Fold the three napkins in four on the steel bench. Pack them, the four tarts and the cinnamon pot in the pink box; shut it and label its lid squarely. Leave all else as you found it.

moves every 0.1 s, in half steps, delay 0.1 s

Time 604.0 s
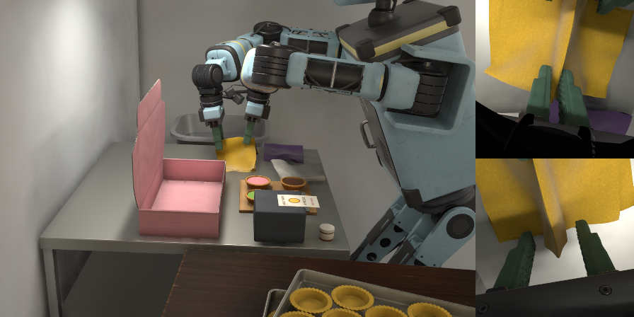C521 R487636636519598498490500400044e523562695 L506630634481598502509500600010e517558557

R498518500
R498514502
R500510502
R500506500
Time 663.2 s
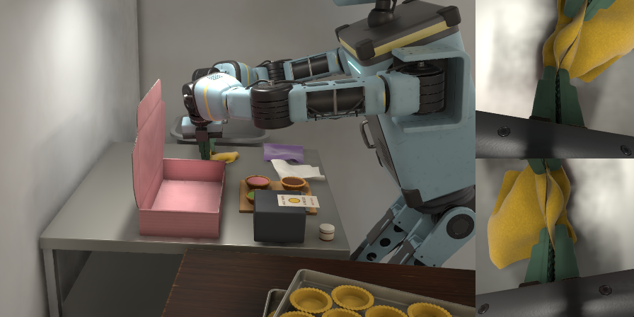C521 R480639637506596474400508505004e531593705 L477638622508596526600493496002e516576544

R509474506 L512474501499502504500
R509470504501500504500 L512472501
R509468504 L513472499499500504500
R509468504 L514470501e500476490
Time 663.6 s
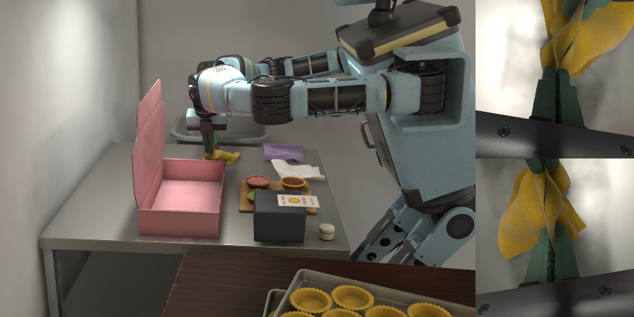C521 R482633638503596474400505505004e532591708 L480632622506596526600495495002e516573541

R509470504500500502500 L512468501e499474494
R509466506 L512466503498500502500
R510466508502500502500 L514466503500500502500
R510458510 L513458505500500502500
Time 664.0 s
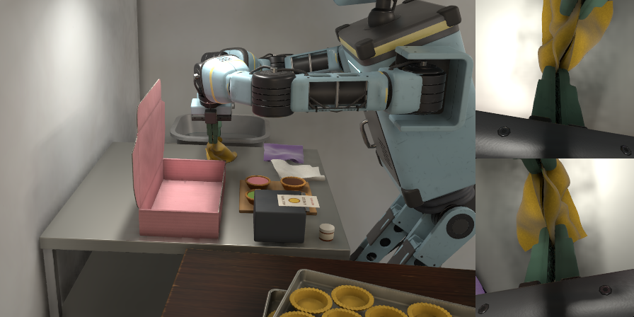C521 R484627639502596474400504505004e532590709 L482625623504597526600497495002e516569540

R510456510502500502500 L513454507
R512452513 L512450509500500502500
R512448513500500502500 L514450509
R512448513 L514448509500500502500
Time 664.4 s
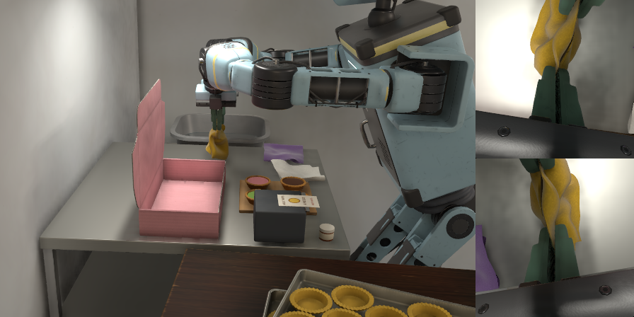C521 R486616641500597474400502505004e533585712 L485614625503596527600498496002e516563540

R512450513 L514448509498502502500e503464505
R510454512502500502500 L512452509
R510458512 L510456508498500502500
R508462512 L509462506500500502500
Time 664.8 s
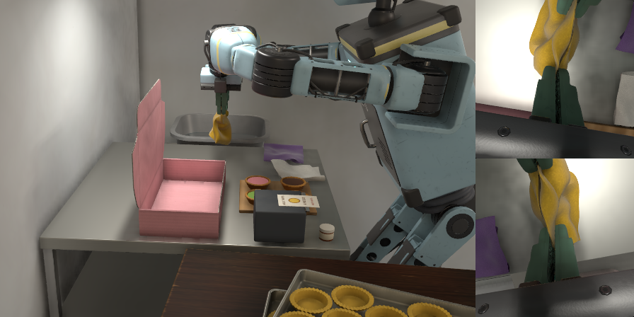C521 R489606643499597474400501505004e533580714 L488603627502597526600499495002e516556541

R504468509 L509466506
R505478507 L505476503
R503486507500500500510 L504486501
R499492504500500500508 L502494500
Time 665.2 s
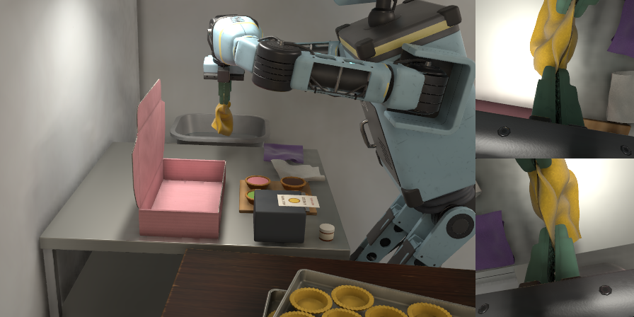C521 R490601644499597474400501505005e533578715 L489598628501596526600500495002e516554542

hold
R500500498500500500497
R500502500500500500494
R500500500500500500503
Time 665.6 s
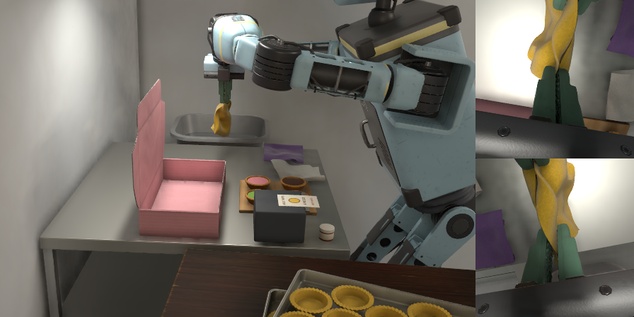C521 R490600645499596474400501505004e533578715 L489598628501597526600500495002e516554542

R500500500
hold
R500500500502500500512
hold
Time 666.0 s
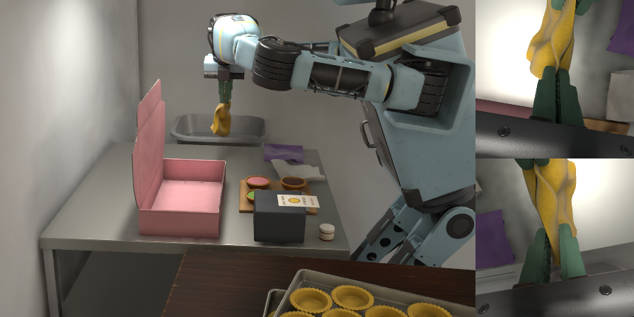C521 R490600645499597474400501505018e533578715 L489598628501597526600500495002e516554542

R500500500500500500511
hold
hold
hold
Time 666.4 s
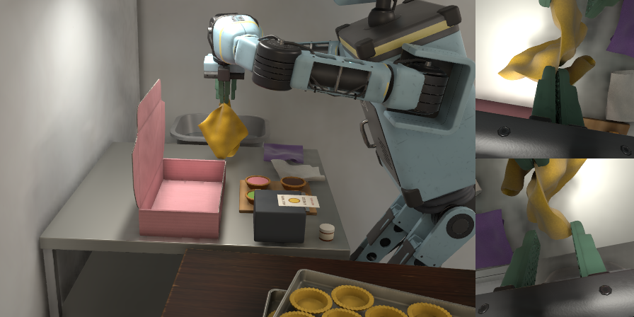C521 R490600645499597474400500505034e533578715 L489598628501597526600500495002e516554542

hold
hold
hold
hold
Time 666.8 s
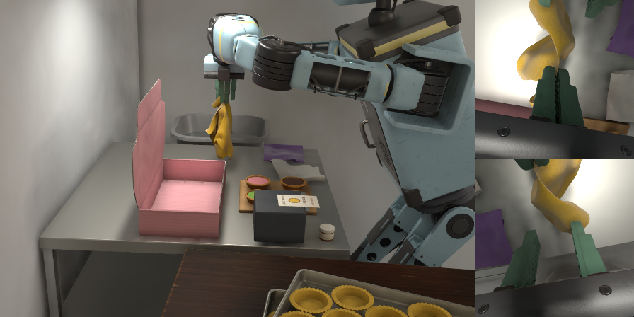C521 R490600645499597474400500505034e533578715 L489598628501597526600500495002e516554542

hold
hold
hold
hold
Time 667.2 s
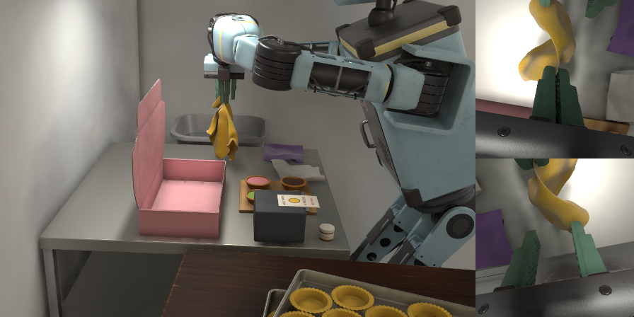C521 R490600645499597474400500505034e533578715 L489598628501597526600500495002e516554542

hold
hold
hold
hold
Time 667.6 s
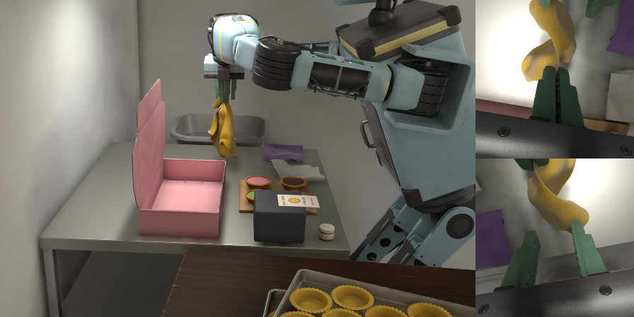C521 R490600645499597474400500505034e533578715 L489598628501597526600500495002e516554542

hold
hold
hold
hold
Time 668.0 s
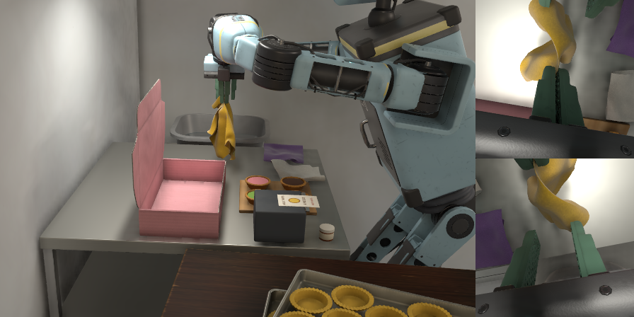C521 R490600645499597474400500505034e533578715 L489598628501597526600500495002e516554542

hold
hold
hold
hold
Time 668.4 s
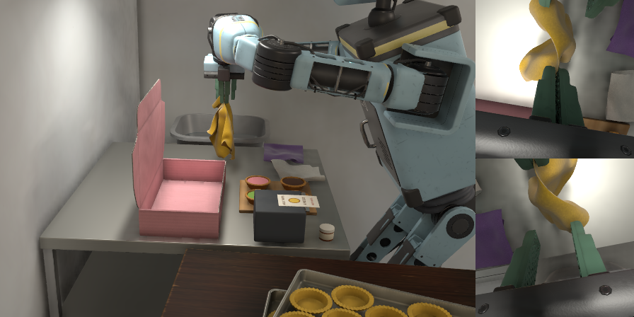C521 R490600645499597474400500505034e533578715 L489598628501597526600500495002e516554542

hold
hold
hold
hold
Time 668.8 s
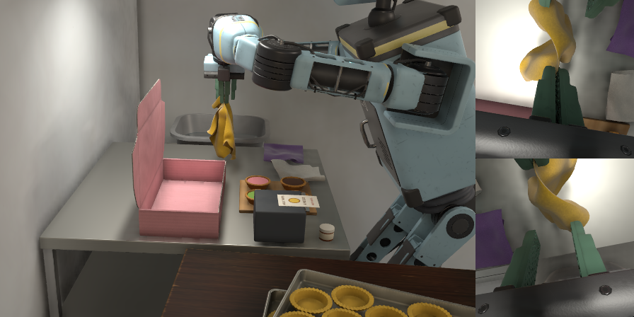C521 R490600645499597474400500505034e533578715 L489598628501597526600500495002e516554542

hold
hold
hold
hold
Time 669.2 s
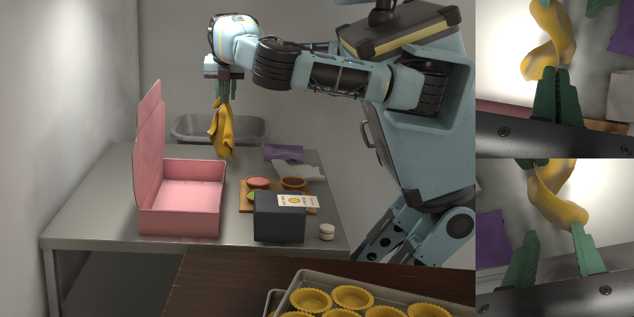C521 R490600645499597474400500505034e533578715 L489598628501597526600500495002e516554542

hold
hold
hold
R503500505496504501500 L496498499498496500500
R506500510493510503503 L490496498498492500500
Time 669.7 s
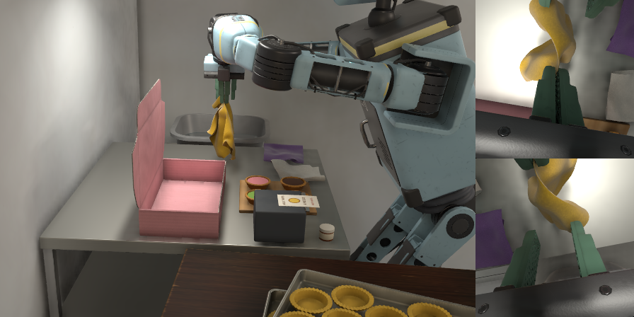C521 R490600645499597474400500505034e533578715 L489598628501597526600500495002e516554542

R507502514491514502500 L488496499496490499500
R507502516487516503504e525506534 L487496501496490499500
R508504518485518503500 L484494500496488501500
R508502518485520503500 L482494498494486501500
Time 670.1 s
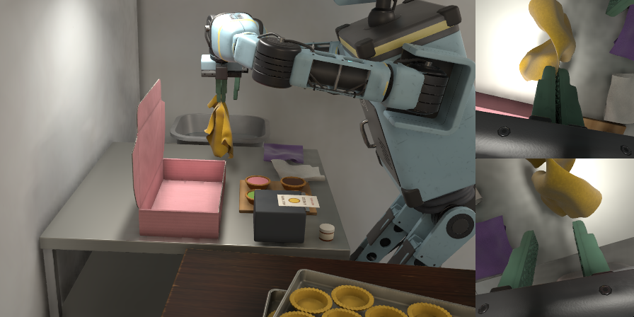C521 R492601648493594466402499518038e539580723 L486597628500597523600499504002e517552544

R509502514483522502500 L482494498494486499500
R508502512483522504500 L484494499494486499500
R507504508485522505500 L482494498494484499500
R507504504485520503504 L482494498494484499500
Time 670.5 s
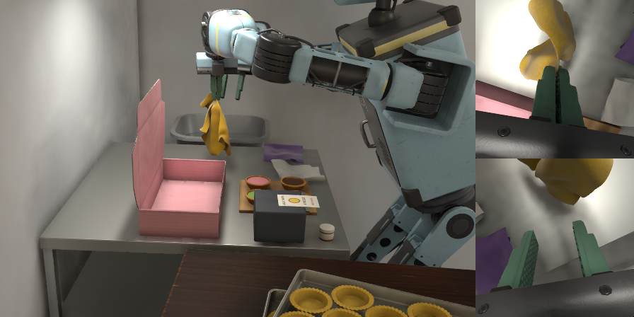C521 R493601651485589457405499532038e544583728 L482595627498598519599499514002e517551547

R504504501485520505500 L482494498496484499500
R503504497486520507505 L482494498496486501500
R504504493488518510500 L482494500494486501500
R502504490488518510507 L484494500494486499500e505486522
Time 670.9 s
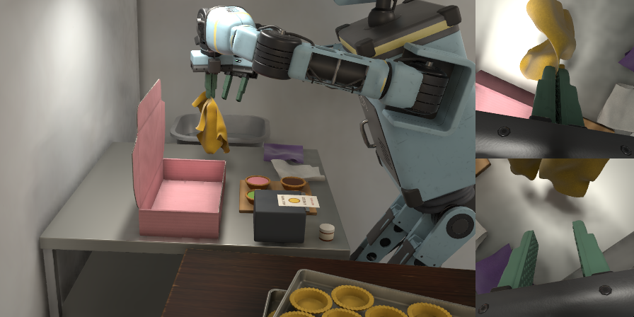C521 R494602650474583451411499546038e550586733 L478594627497599515597499525002e517550551

R502506490486520509500 L486494499496488499500
R503506488486520509505 L486494499496490499500
R501506486488520510500 L488498497496492499500
R499506485488520510500 L490498498498492500500
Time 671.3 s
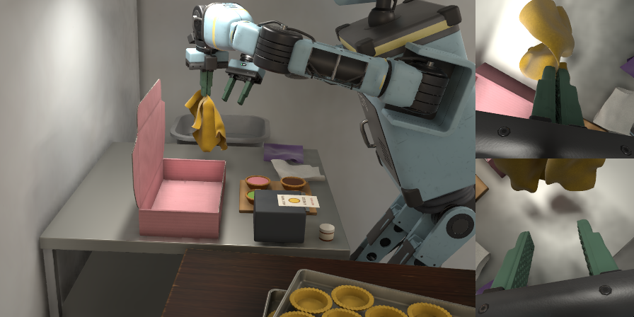C521 R495603648459575448420498560047e556589736 L475593627497599511594499533002e518547556

R501508486486518509500 L494498499498494502500
R501506486486518509503 L496498499
R501506488488518510500
R499506485490518510500
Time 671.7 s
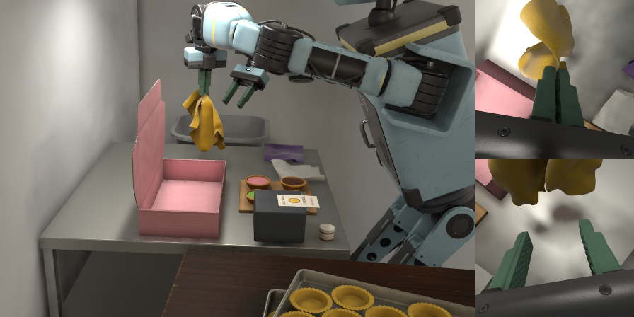C521 R495605645447567448429500571050e559594737 L474593627496599510593500536002e518547557

R499506485490518510500
R499506485492520510500
R497506485494520511500
R498506483492520510500
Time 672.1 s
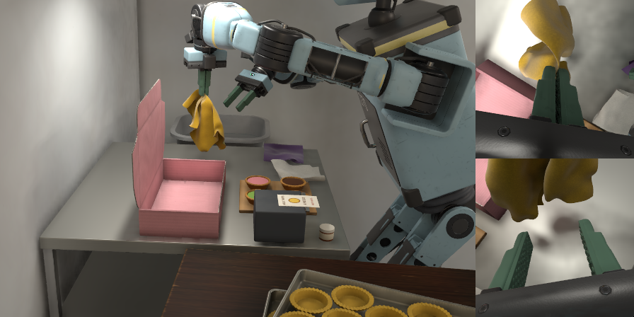C521 R495606642437560452439499579050e559598735 L474593627496599510593500536002e518547557

R498506483491520512500
R500506484493518513500e495532476
R499506485494516511500
R499504487494514509500
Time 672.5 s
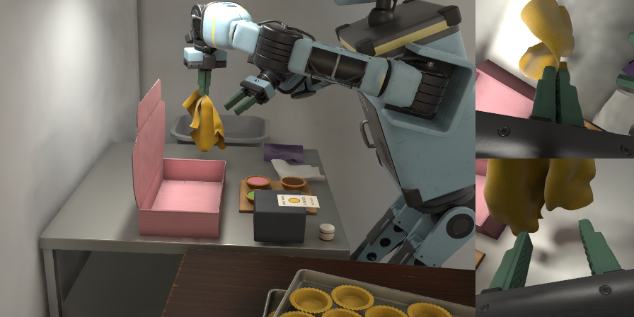C521 R494607638424551459452499588050e558607729 L474593627496599510593500536002e518547557

R498502489495512505500
R500502492497508503500
R501502496500504502500
hold
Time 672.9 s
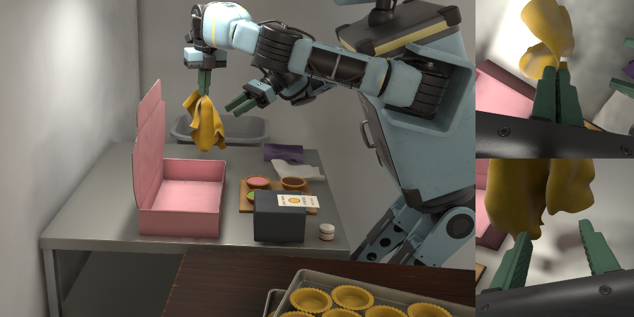C521 R494608636420547462457500590050e557611725 L474593627496599510593500536002e518547557

hold
R496500499500502502500 L500500502500492498500
R494502499500506502500 L500500502500484498500
R494502499500508502500 L500500500500478500500
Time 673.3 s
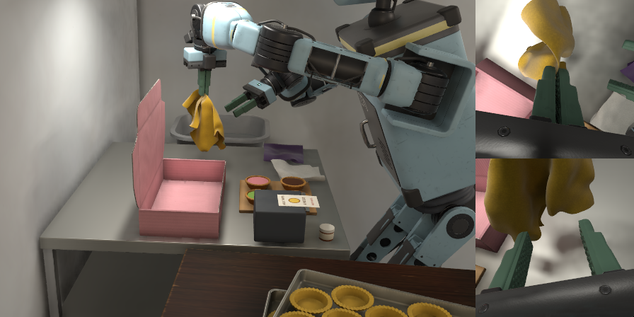C521 R493608636419547463459500591050e557611725 L474593627496599510592500540002e518547557

R492502498499510504497 L500500500500476502500
R491502496499510504500 L500500500500472500500
R491504496499512504500 L500500500500472500500
R491504496499514504500 L500500500500472500500
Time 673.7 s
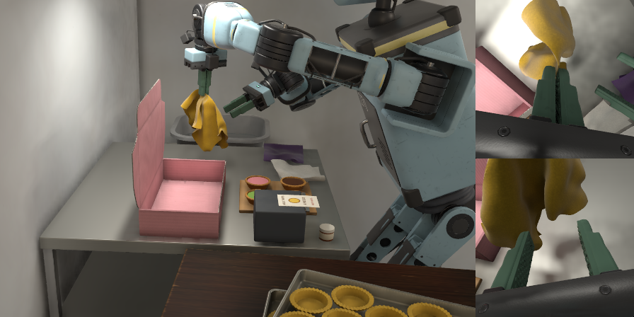C521 R492608635416544469465499594047e556614721 L474593627494599509583500556002e518547557

R490504498499514504500 L500500500500470500500
R488504497499514504500 L500500500500472500500e504488499
R488504497499516506500 L500500500500474500500
R489502495499516506500 L500498500500478500500
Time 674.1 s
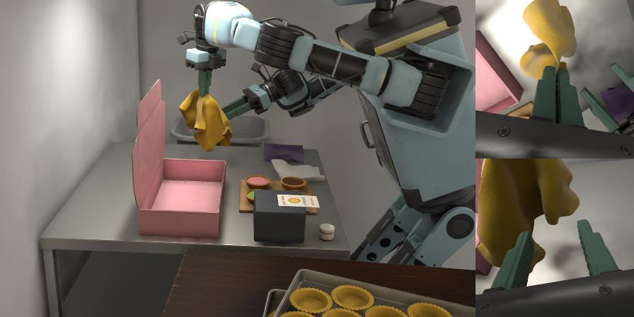C521 R489609635412542478476499597047e554617716 L474593627492599507569500572002e519546557

R489502495499516506497 L500500500500482500500
R489504495499514504500 L500500500500486500500
R491504496499514504500 L500500500500492500500
R490502498499514504500e492504480 L500500500500496500500
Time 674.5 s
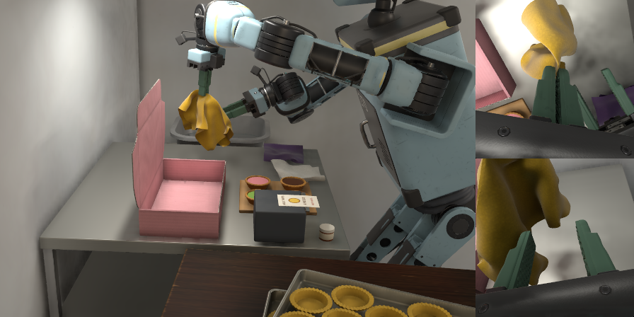C521 R487610634408538488487499599044e553621709 L474593627492599506559500581002e519545558

R492502498499512504500e494504482
R492502498499510504500e496506483 L500500500
R495504497500508502500
R497500497500506502497
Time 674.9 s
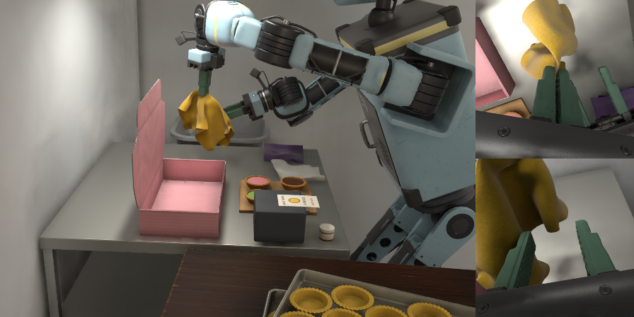C521 R485610633407535496496500600044e551623704 L474593627492599506558500581002e519545558

R496500499500504502497
hold
hold
hold
hold
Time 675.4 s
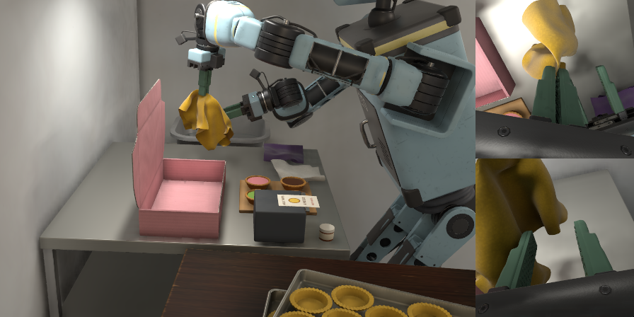C521 R484610633406535498498500600041e551623703 L474593627492599506558500581002e519545558

hold
hold
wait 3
R494502501
R486506499
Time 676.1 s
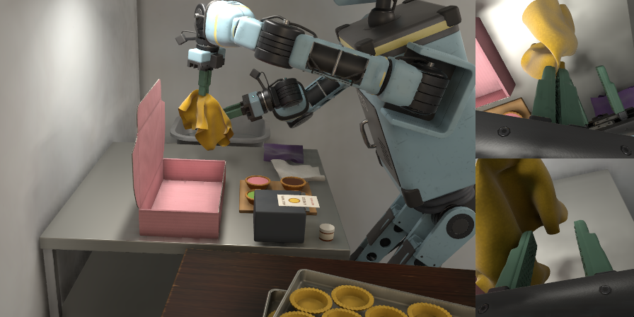C521 R484610633406535498497500600041e551623703 L474593627492599506558500581002e519545558

R480506498
R478508497
R478508497
R478508497500500500497
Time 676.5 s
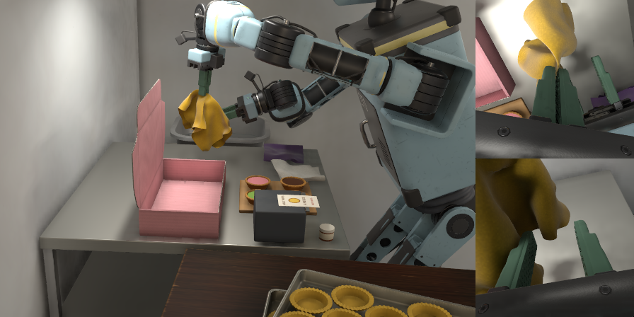C521 R480612633406535498498500600041e550623703 L474593627492599506558500581002e519545558

R478508497
R480508498
R486504499
R490502500
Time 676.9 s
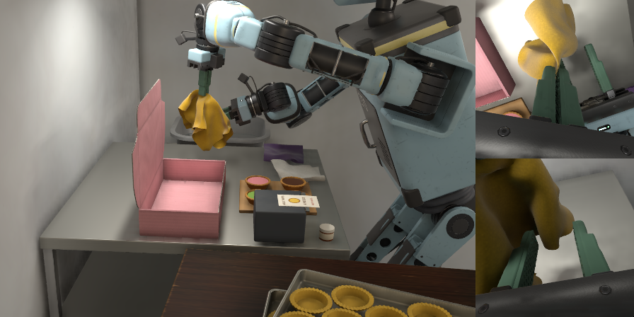C521 R475614632406535498498500600038e550623702 L474593627492599506558500581002e519545558

hold
hold
R500502500500500500494
hold
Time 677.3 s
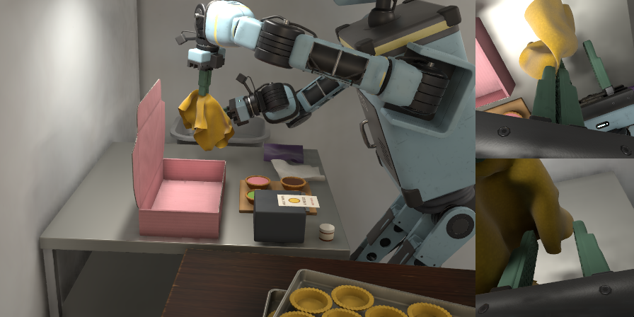C521 R475614632406534498498500600036e550623701 L474593627492599506558500581002e519545558

hold
hold
R500500500500500500493
hold
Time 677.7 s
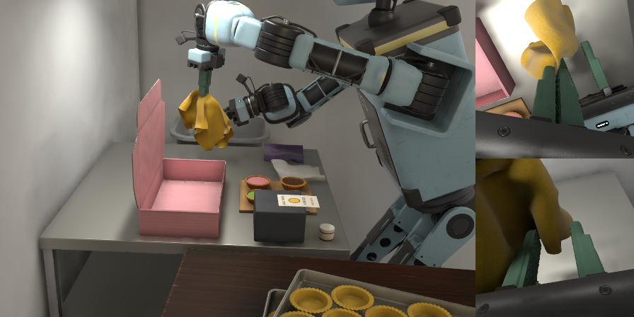C521 R475614632406534498498500600026e550623701 L474593627492599506558500581002e519545558

R500500500500500500494
hold
hold
hold
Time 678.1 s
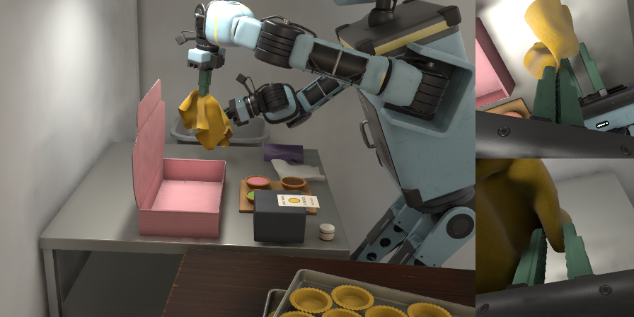C521 R475614632406534498498500600019e550623701 L474593627492599506558500581002e519545558

R500500500500500500491
R500500500500500500491
hold
hold
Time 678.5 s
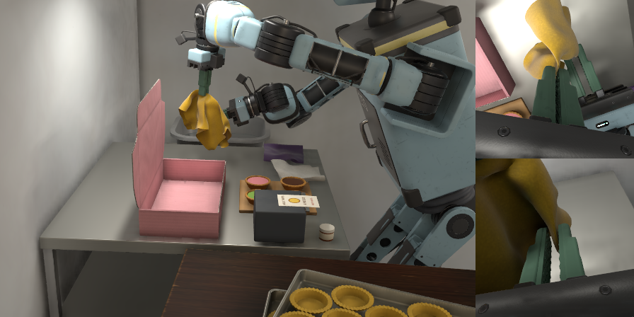C521 R475614632406534498498500600010e550623701 L474593627492599506558500581002e519545558

R500500500500500500497
hold
hold
R500500500500500500504
R500500500500500500495
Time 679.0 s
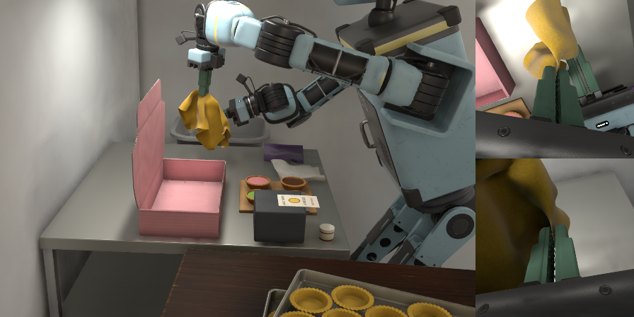C521 R475614632406534498498500600004e550623701 L474593627492599506558500581002e519545558

hold
hold
hold
hold
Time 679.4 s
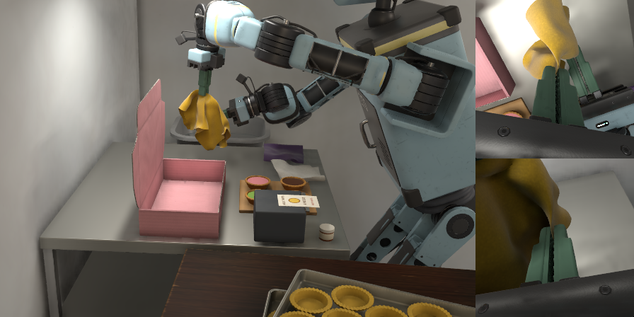C521 R475614632406534498498500600002e550623701 L474593627492599506558500581002e519545558

hold
hold
hold
hold
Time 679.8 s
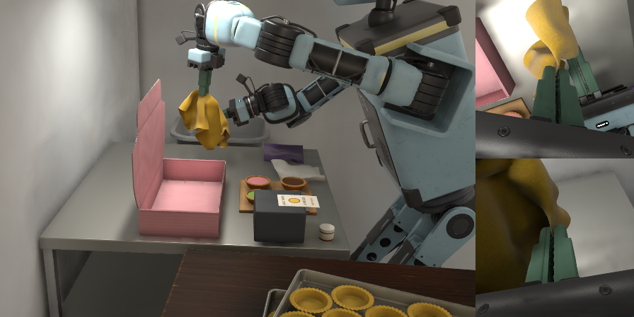C521 R475614632406534498498500600002e550623701 L474593627492599506558500581002e519545558

hold
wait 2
R502496502500496498500e495490511 L502498500500502500500
R503492505501490494500 L504496501500506500500
R505488507502486490500 L504494501500508500500
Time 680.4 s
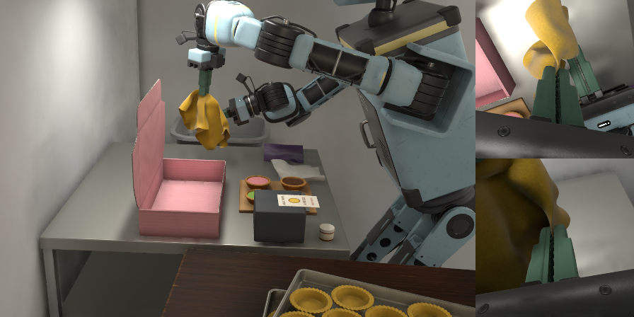C521 R475614633407535496496500600002e549622702 L474592627492599506560500580002e519545558

R507486508505484489500 L504492501502510500500
R506484510505480489500 L505490503502512502500
R506482510505478487500 L505490503502514502500
R508478512505476485500 L507490504502516502500
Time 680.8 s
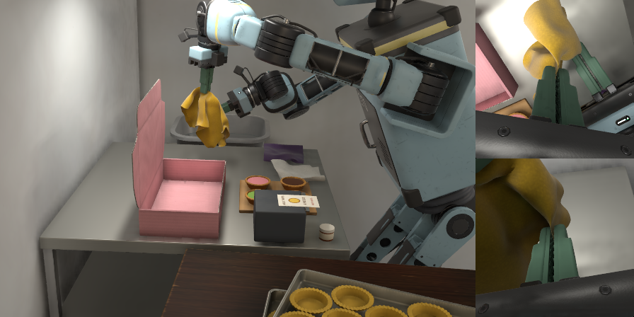C521 R476611634411543485482498598002e549617709 L475591627491599508566500575002e519544557

R510478512506474483500 L508490502502516500500
R510478512506474483500 L507488504502516500500
R510478512506474483500e496454538 L507488504502518500500
R510476512506472483500e496452536 L509488504502518502500
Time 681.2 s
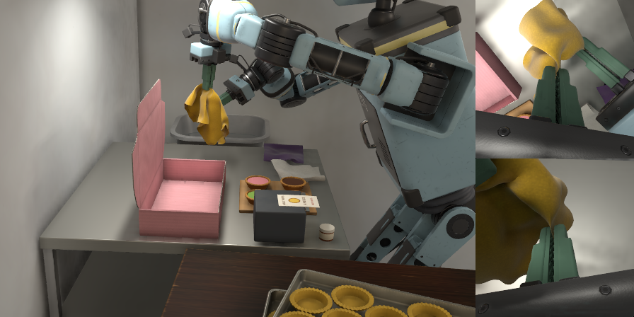C521 R478606637421555471464497593002e548609716 L477588628492599510575499566002e519544555

R510476512504472482500e497456532 L509488504502518502500
R512478511504474482500 L507488504502518502500
R512476511505474485500 L507488504502518500500
R510476510509474488500 L509488504502518500500
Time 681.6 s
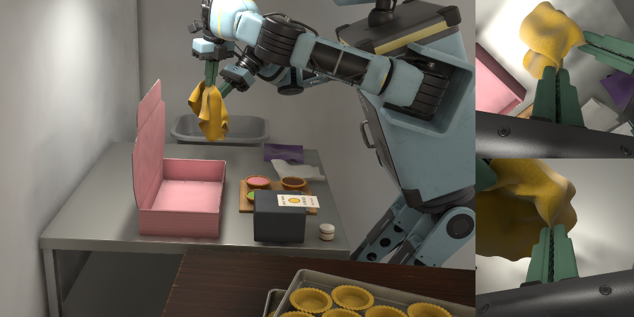C521 R481601640436565459446499584002e547600723 L478586629491599513583500556002e519543554

R510474510512472490500 L509488504502518500500
R512472513514472491500 L511488505502518500500
R511470515516470491500 L511486506504520501500
R511468515516468491500 L512484509504522501500
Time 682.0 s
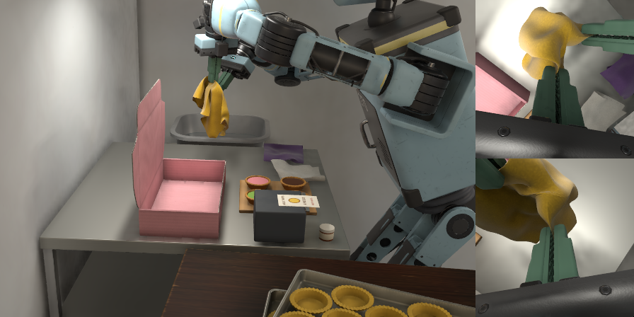C521 R483594643452574453428496569002e544591726 L481583630493598516591500542002e519542553

R512468513517466489500 L513484507502522500500
R513466513517466489500 L515484507502522500500e502490498
R513466515516468491500 L514484509504524501500
R511466515516468491500 L512484509504524501500
